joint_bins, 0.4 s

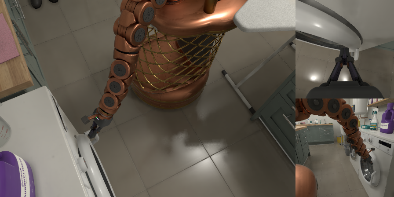R joints -73 23 27 18 62 -6 113, 635 415 590, 61 16 -78, 25 -97 0, 0. Torso joints 469. Camera 592 854 1673, -20 -40 -89, -90 45 0

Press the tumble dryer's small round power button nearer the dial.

136 114 128 143 51 102 195 1 128
